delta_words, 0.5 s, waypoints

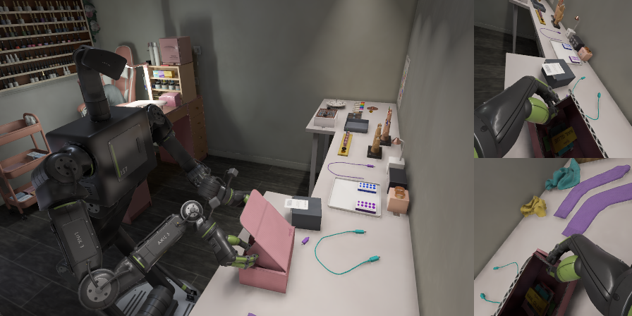R 16 650 631, 83 49 25, 8 34 -94, 3, tips 15 38 124, 23 55 126, 10 57 127, -10 43 56, -22 42 51. L 71 648 812, 69 54 -48, -44 -20 -87, 0, tips 13 -41 123, 25 -53 125, 6 -54 123, -10 -43 56, -22 -42 51. Base. Camera 774, -2 46 89, 100 5 0

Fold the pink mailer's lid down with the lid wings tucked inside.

R left 4 down 4 tipnear 2 ccw 3 tipleft 1 open 1t500498500i500502500m500502500r500499500l500500500 L left 1 down 11 away 3 tipaway 9 ccw 6 tipright 2t505480491i495513494m500507497r500500500l500500500 B500500500
